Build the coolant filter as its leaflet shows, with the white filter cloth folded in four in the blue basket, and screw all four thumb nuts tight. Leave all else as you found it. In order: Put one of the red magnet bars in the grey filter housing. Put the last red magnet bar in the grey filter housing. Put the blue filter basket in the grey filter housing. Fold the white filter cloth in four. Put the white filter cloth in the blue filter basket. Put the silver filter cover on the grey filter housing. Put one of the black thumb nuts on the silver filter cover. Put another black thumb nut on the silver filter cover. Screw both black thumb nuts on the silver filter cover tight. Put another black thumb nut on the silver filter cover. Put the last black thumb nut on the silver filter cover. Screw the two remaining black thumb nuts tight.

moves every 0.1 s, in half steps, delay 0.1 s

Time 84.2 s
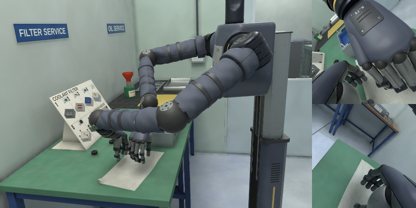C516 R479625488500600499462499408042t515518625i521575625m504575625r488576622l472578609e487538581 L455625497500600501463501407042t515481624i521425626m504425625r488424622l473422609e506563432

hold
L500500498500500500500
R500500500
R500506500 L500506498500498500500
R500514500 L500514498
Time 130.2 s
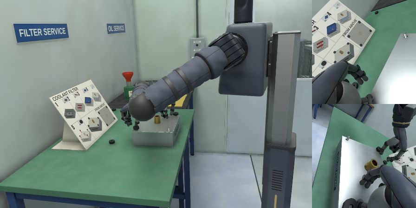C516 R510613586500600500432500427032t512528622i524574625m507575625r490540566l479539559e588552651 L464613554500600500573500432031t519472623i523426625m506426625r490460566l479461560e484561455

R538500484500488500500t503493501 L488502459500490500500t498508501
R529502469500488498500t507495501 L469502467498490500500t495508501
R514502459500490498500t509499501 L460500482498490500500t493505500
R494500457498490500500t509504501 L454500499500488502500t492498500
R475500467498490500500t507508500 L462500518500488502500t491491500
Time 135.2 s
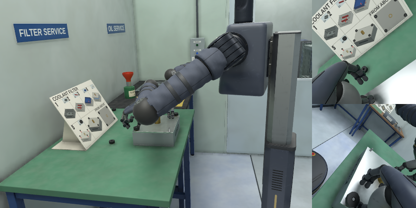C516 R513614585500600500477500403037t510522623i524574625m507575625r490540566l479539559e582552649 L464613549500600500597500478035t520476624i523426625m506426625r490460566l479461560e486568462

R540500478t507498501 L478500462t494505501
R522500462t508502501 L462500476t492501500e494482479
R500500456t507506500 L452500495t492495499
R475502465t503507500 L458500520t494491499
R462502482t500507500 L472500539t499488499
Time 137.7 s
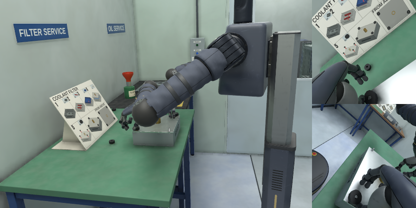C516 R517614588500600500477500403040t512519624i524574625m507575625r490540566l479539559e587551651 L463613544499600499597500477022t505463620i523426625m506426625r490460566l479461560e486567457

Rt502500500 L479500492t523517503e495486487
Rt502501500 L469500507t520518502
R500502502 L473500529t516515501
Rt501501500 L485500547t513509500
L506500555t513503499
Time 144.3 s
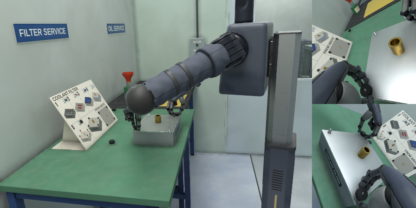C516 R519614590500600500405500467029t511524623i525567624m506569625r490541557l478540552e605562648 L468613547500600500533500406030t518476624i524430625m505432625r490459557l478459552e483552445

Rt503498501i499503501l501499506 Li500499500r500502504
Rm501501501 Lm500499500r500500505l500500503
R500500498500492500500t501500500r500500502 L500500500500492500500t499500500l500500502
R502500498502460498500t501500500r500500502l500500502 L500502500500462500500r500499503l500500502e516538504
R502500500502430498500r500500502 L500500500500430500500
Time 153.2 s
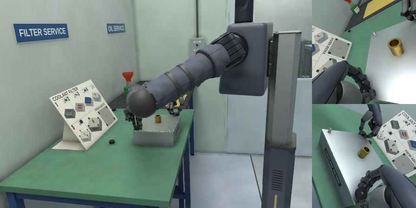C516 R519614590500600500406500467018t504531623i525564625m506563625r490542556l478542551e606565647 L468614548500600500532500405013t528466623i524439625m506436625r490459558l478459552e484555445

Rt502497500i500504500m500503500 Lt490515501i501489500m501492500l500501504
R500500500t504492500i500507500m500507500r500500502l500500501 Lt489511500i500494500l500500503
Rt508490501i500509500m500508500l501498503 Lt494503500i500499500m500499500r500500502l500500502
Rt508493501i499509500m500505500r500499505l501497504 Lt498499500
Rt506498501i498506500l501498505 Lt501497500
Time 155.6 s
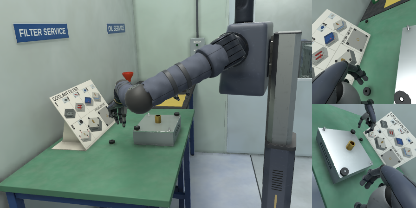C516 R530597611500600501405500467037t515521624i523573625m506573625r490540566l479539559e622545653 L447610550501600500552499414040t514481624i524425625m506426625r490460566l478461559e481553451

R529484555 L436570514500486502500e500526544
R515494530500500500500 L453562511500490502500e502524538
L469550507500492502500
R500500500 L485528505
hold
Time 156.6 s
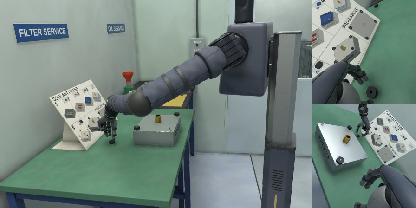C516 R535594621500600500405500467037t515521624i523573625m506573625r490540566l479539559e633534653 L434626552500600500560500420040t514481624i524425625m506426625r490460566l478461559e481559462

L502530500
L502526500
L500520500
hold
L500504500
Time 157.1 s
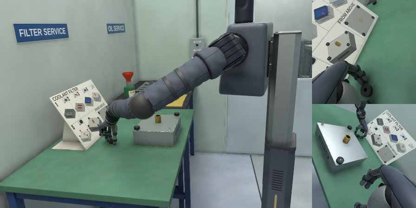C516 R535594621500600500405500467037t515521624i523573625m506573625r490540566l479539559e633534653 L434633552500600500560500420040t514481624i524425625m506426625r490460566l478461559e483562464

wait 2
Lt501496500i500504500m500504500
Lt501495500i500505500m500505500
Li500505500m500505500
Lt500496500i500505500m500505500
Lt500496500i500505500m500505500
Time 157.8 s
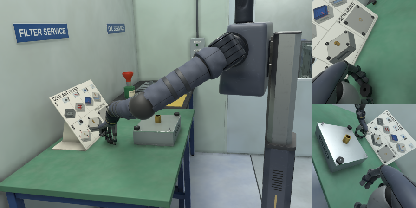C516 R535594621500600500405500467037t515521624i523573625m506573625r490540566l479539559e633534653 L434633553500600500560500420031t515477624i524430625m506431625r490460566l478461559e483563464

Li500505500m500505500
Lt500499500i500505500m500506500
Li500501500m500501500
Lt501491498i499503499m500503498r500500499l500500499
Lt501482496i499506498m500506497r500500497l501500497
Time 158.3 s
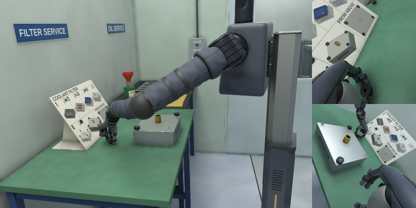C516 R535594621500600500405500467037t515521624i523573625m506573625r490540566l479539559e633534653 L434633553500600500560500420025t515476625i524436626m506436626r490460566l478461559e483563464

Lt502478494i499509497m500509496
Lt501481494r500500497l501499497
Lt501480494i498511497m499511496r500500497
Lr500500497l500500498
Lr500500497l500500498
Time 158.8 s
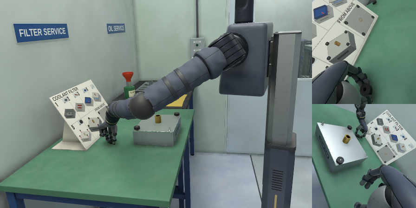C516 R535594621500600500405500467037t515521624i523573625m506573625r490540566l479539559e633534653 L434633553500600500560500420022t516473624i524436625m506436625r490460562l479460555e483563464

L500498500
L500492500r500499497l500499498
L500482500
L500470498
L500462498r499499498l500499499
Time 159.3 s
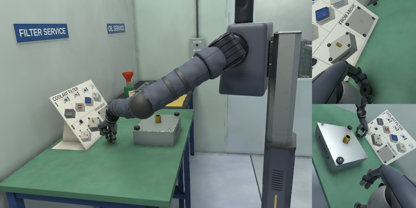C516 R535594621500600500405500467037t515521624i523573625m506573625r490540566l479539559e633534653 L434630553500600500560501420021t515473624i523436626m505436625r490459558l479459552e482562463

L500462500
L500466502
L500480500r500498499l500500499
hold
hold
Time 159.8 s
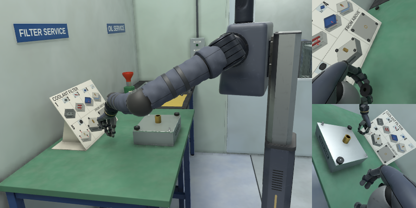C516 R535594621500600500405500467037t515521624i523573625m506573625r490540566l479539559e633534653 L434623553500600500560501420021t515473624i523436626m505436625r490457556l478458551e481559461

hold
B502500503
B507500513
B513500528
R494500499 L496502498 B520501544
L494504495 B527501556
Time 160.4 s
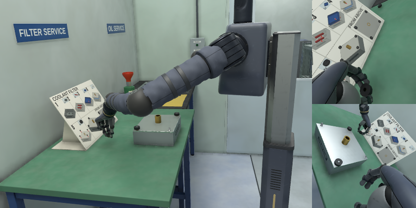C516 R530593620500600500407500464037t515521624i523573625m506573625r490540566l479539559e625534655 L431622548499600500563501422021t515473624i523436626m505436625r490457556l478458551e481559458

R492500497 B532502565
B535502572
L498500498t500480494 B536503576
B536503575
B535502571
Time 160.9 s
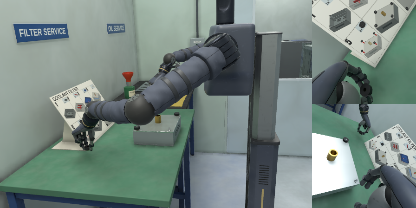C516 R486594604500600500420500440037t515521624i523573625m506573625r490540566l479539559e564534664 L411623508500600500581500442021t515473624i523436626m505436625r490457556l478458551e484559433

B532502563
B528502556
B522501545
L504498502 B515501529
R506498503 B507500514
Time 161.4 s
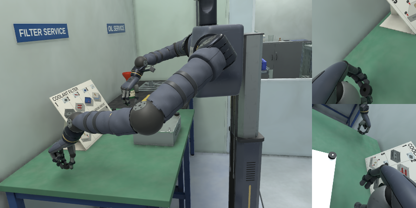C516 R457594585500600501434501425037t515521624i523573625m506573625r490540566l479539559e525534661 L402623476500600500592500460021t515473624i523436626m505436625r490457556l478458551e489559419

R508498505 L503496506
hold
hold
hold
hold
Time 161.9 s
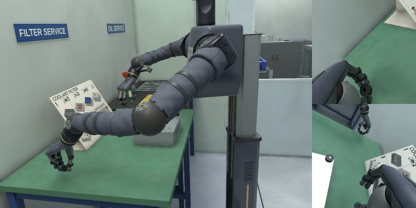C516 R456593584500600500435500424037t515521624i523573625m506573625r490540566l479539559e524534661 L403622474499600500592501461021t515473624i523436626m505436625r490457556l478458551e489559419

hold
hold
R497496514500506500500t500499500i500502500m500501500
R489494527500516500500
R482494538500526500500
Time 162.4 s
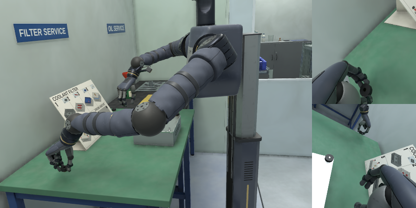C516 R456593585500600501434500425038t515521624i523573625m506573625r490540566l479539559e524533661 L403623474500600500592500461021t515473624i523436626m505436625r490457556l478458551e489559419

R481494546500534500500
R478496560500538500500
R475496570500538500500
R470498579500538500500
R467500587500538500500
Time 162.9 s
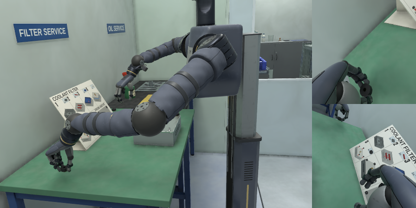C516 R450592599500600500414500448040t515520624i523575625m506574625r490540566l479539559e530527662 L403623474500600500592500461021t515473624i523436626m505436625r490457556l478458551e489559419

R464502593500538500500
R464502597502538500500
R464504601502538500500
R464506601500536502500
R464508601500536502500
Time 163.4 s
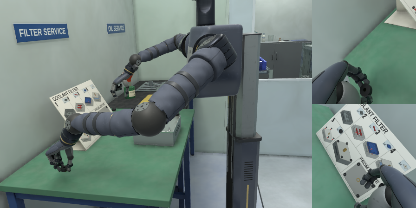C516 R441592623501600500402501481040t515520624i523575625m506574625r490540566l479539559e533523663 L403623474500600500592500461021t515473624i523436626m505436625r490457556l478458551e489559419

R464512601502536500500
R464514601502536500500
R462518599500534500500
R462520599500536500500
R464524597502538500500
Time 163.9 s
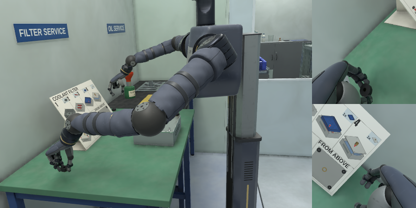C516 R430597653501600499401501517040t515520624i523575625m506574625r490540566l479539559e529528662 L403623474500600500592500461021t515473624i523436626m505436625r490457556l478458551e489559419

R464530595502538500500
R467534589502538500500
R468540581502538502500
R470544573502538502500e451540483
R475550564502538500500e450540479
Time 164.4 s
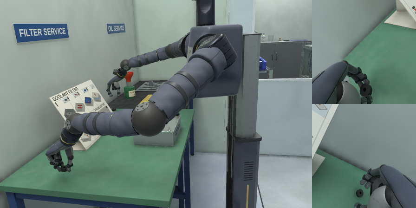C516 R422604675500600499412501547040t515520624i523575625m506574625r490540566l479539559e522537660 L403623474500600500592500461021t515473624i523436626m505436625r490457556l478458551e489559419

R476554554502538500500
R482562542502538500500
R487564531502538500500
R492556517502530500500
R495542506502522500500
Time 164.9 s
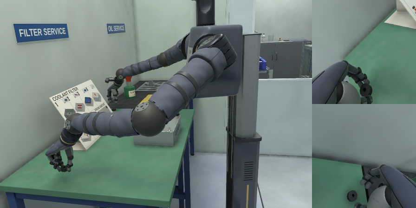C516 R417619689501600499433501574040t515520624i523575625m506574625r490540566l479539559e509549653 L402623474500600500592500461021t515473624i523436626m505436625r490457556l478458551e489559419

R498522500
R498506498502504500500
hold
hold
R500508498
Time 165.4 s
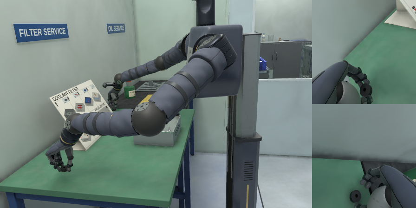C516 R416625690500600500441500581040t515520624i523575625m506574625r490540566l479539559e505552650 L403623474500600500592500461021t515473624i523436626m505436625r490457556l478458551e489559419

R498516498500500502500
R498526498
R500530500
R500528500
R500520500
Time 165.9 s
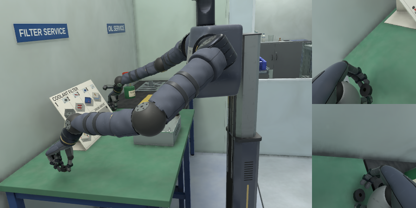C516 R416630689500600500441500581040t515520624i523575625m506574625r490540566l479539559e504555648 L403623474500600500592500461021t515473624i523436626m505436625r490457556l478458551e489559419

R500510498
hold
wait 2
Rt500504500i500496500m500496500
hold
Rt500504500i500496500m500496500
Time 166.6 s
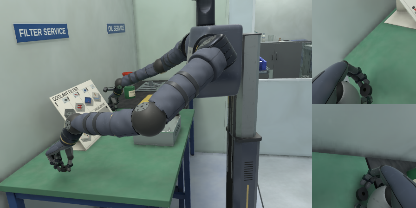C516 R416633689500600500441500581036t515521624i523573625m506572625r490540566l479539559e503556647 L403623474500600500592500461021t515473624i523436626m505436625r490457556l478458551e489559419

Rt500504500i500496500m500496500
Rm500496500
Rt500503500i500496500m500496500
Rt500504500i500497500m500496500
Rt500499500i500496500m500501500
Ri500496500m500501500
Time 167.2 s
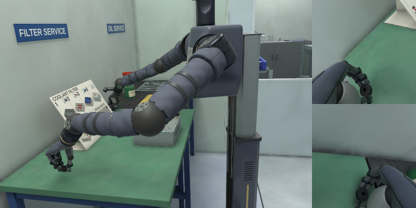C516 R416633689500600500441500581026t515526624i523566625m506566625r490540566l479539559e503556647 L403623474500600500592500461021t515473624i523436626m505436625r490457556l478458551e489559419

Rt500501500i500501500m500499500
Rt501510498i500499499m500495499r500500499l500500499
Rt502517496i499496498m500492497r500500497l500500497
Rt501515496i499494498
Rt501512497m499492497r500500497l501500497
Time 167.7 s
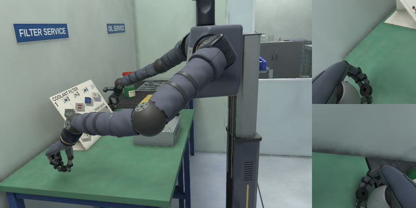C516 R416633689500600500441500581023t515527624i524565625m507566625r490540564l479539558e503556647 L403623474500600500592500461021t515473624i523436626m505436625r490457556l478458551e489559419

Rt500512497r500500497l501501498
Rl501501498
Rm500493498r500500497l500500498
R500496500
R500488500r500501497l500500498
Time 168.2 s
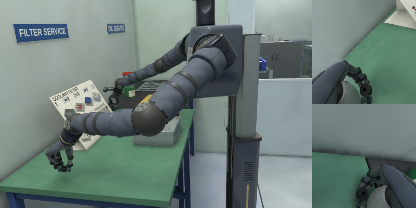C516 R416633689500600500441500581023t515528624i523565624m506565625r490540560l479540554e503556647 L403623474500600500592500461021t515473624i523436626m505436625r490457556l478458551e489559419

R500476500
R502466500
R500460500m500493497r500501499l500501499 Li498512496m501510496
R500462500
R500474500
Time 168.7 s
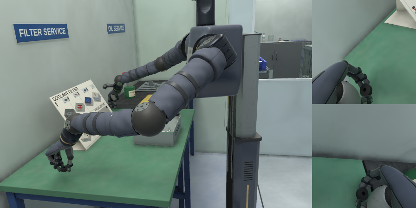C516 R416626689499600500441499581023t515528624i523565624m506566625r490541557l479540552e505553649 L403623474500600500592500461021t515473624i523436626m506436625r490457556l478458551e489559419

R500488500r499501499l500501499
R500496500
hold
hold
B496500500
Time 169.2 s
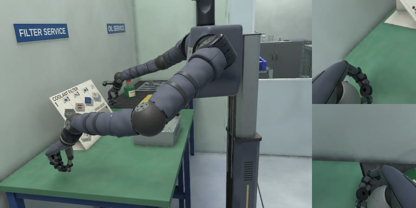C516 R416623689500600500441500581023t515528624i523565624m506565625r490542556l478542551e506551650 L403623474500600500592500461022t514473624i523437625m507436625r490457556l478458551e489559419

B484500500
B468500500
Lt502480494i499511496 B455500499
B449500499
B450500499
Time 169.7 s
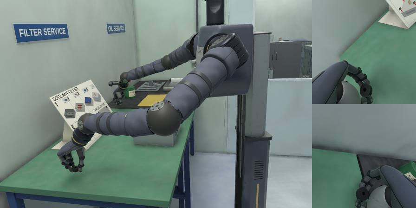C516 R429623690500600500441500581023t515528624i523565624m506565625r490542556l478542551e517551651 L416623475500600500592500461022t515473624i524437625m507436625r490457556l478458551e501559419

B457500499
B471500499
hold
hold
hold
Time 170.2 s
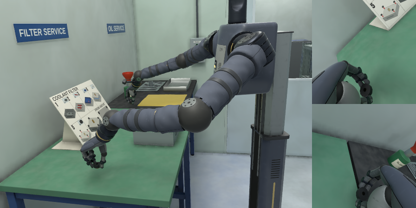C516 R446623691499600500441499581023t515528624i523565624m506565625r490542556l478542551e536551652 L433623476499600500592501461021t515473624i524437625m507436625r490457556l478458551e519559421

Lt503480494
hold
hold
hold
hold
